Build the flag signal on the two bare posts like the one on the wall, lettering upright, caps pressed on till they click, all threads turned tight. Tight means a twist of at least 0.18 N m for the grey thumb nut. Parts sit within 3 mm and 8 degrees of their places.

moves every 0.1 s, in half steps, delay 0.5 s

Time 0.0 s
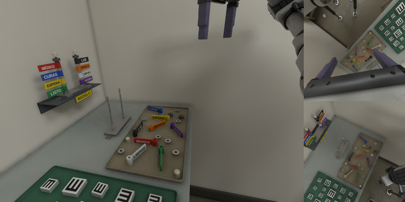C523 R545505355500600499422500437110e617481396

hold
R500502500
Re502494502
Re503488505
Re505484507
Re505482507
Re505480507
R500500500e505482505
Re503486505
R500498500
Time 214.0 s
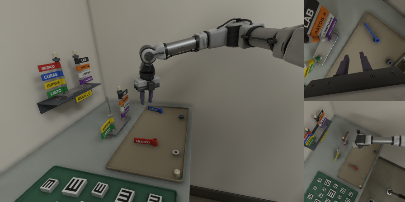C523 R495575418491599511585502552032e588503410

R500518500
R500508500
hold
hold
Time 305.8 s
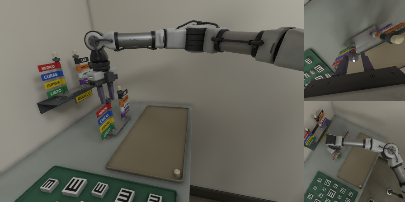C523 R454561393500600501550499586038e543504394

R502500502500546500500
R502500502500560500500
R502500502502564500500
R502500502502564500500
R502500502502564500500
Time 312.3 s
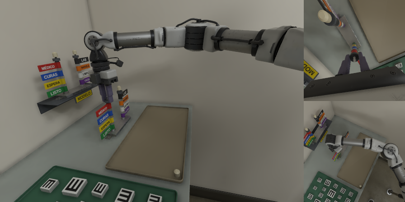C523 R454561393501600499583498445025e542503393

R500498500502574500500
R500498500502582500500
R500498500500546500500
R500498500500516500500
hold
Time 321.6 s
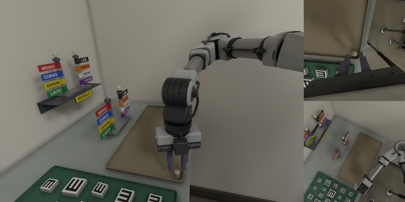C523 R516591330500600498600500507028e564514405

hold
R500500500500500500472
hold
hold
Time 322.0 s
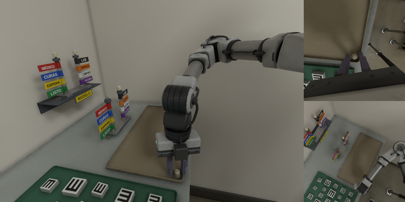C523 R516595330500600498600500508028e563516405

hold
hold
hold
hold
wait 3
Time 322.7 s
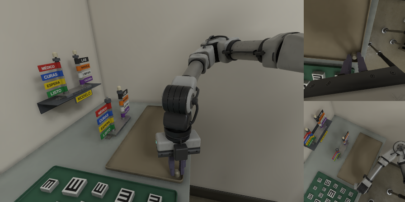C523 R516595330500600498600500508017e563516405

R500484500
R498462502
R489438512
R476422526
R453422548
R433432566
R423442576e506480499
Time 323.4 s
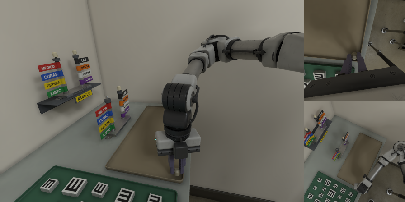C523 R516593331500600498600500508017e563515405

R420446579e498486498
R420448581e489482494
R420448581e483484492
R420446581
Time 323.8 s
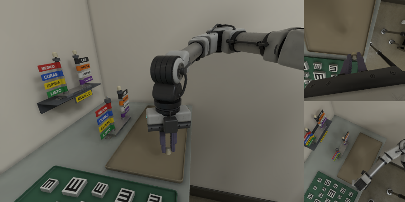C523 R509577338500600498600500508017e566506406

R420448581
R420448581
R418448581
R418448581
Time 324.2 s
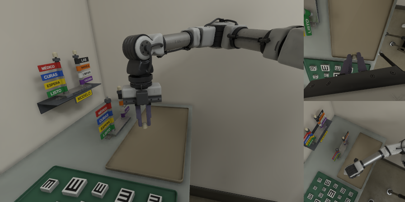C523 R491565355500600497600500508017e566502406

R420452579
R427468575
R436490564
R461516539
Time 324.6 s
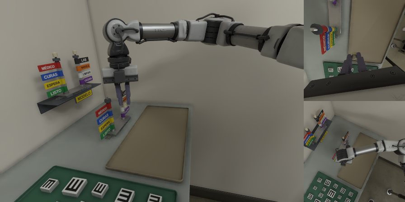C523 R474554373500600497600500508017e560499402

R485532515
R497530504
R500520500
hold
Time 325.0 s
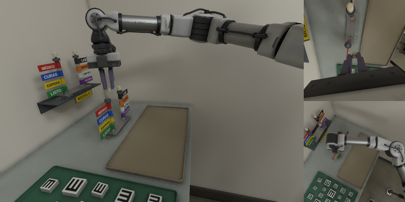C523 R457545390500600497600501508017e548496395

hold
hold
hold
hold
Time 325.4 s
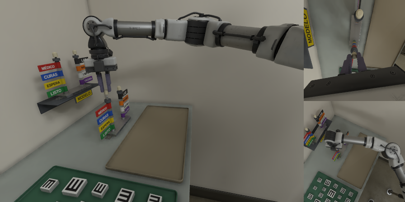C523 R454550393499600498600501508017e543499393

R500502500
R500506500
R500508500
R500510500
R500510500
R500508500
R500508500
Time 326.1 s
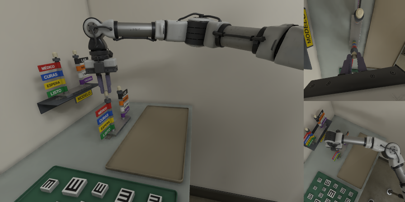C523 R453551393499600498600501508017e543499393

R500508500
R500508500
hold
hold
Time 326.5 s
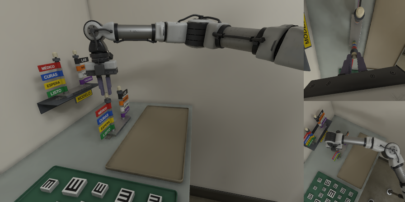C523 R453553393499600498600501508017e543500393

R500500500
hold
hold
hold
R500500500500500500510
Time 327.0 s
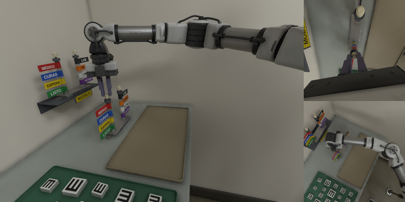C523 R453554393499600498600501508017e543501394

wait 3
R500496500
R500484500
R500476500502500500473
R500484500
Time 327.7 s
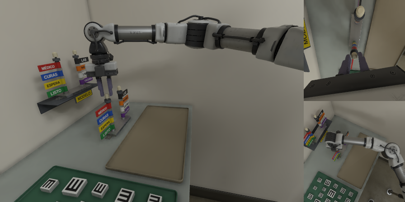C523 R453554393499600498600501508027e543501393

hold
hold
hold
hold
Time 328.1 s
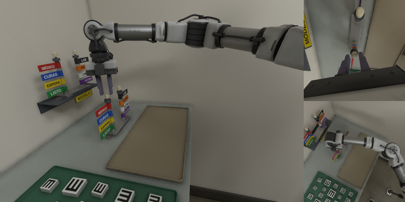C523 R453551393499600499600501508027e543499393

hold
R500504500
R500510500
R500512500
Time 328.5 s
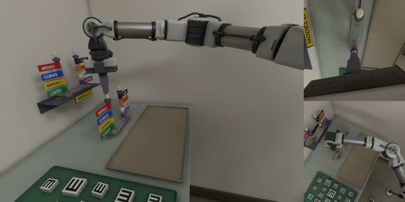C523 R453551393499600499600501508000e543499393

R500514500
R500516500
R500522500
R500528502
R500532502
hold
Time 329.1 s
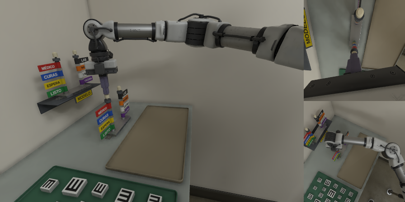C523 R453552393499600499600501508000e543499393

hold
R500514500
R502492500
R504454501
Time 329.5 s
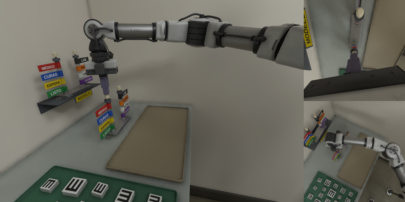C523 R453552393498600499600502508000e543500393

R513416497500500500540
R539418488500500500540
R567442481500500500540
R586464479500500500540
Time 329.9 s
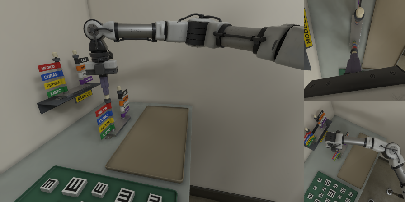C523 R453552393499600499600501508000e543500393

R595476475498500498540
R598482471498500498540
R591486474498500500538
R572490480
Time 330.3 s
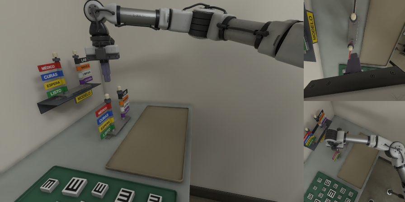C523 R459538391499600499600501508000e546493394

R552492486
R531496490
R517498495500500498500
R509500498
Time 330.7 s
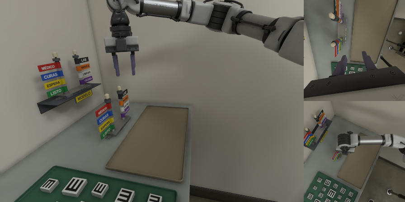C523 R482532385499600499600501508061e569487403

hold
hold
hold
hold
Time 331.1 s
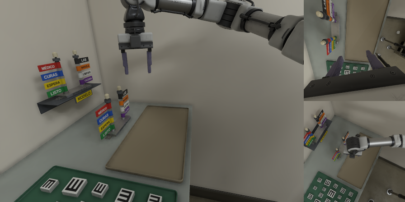C523 R489531383499600499600501508070e575486404

hold
hold
hold
hold
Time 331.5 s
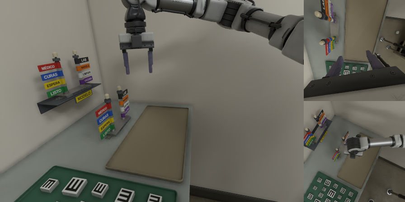C523 R490531383500600499600500508070e576485404

hold
hold
hold
hold
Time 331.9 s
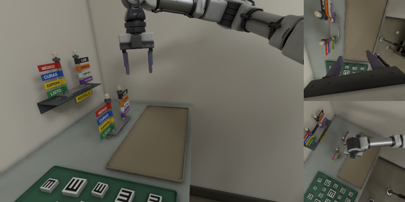C523 R490531383500600499600500508070e576485404

done
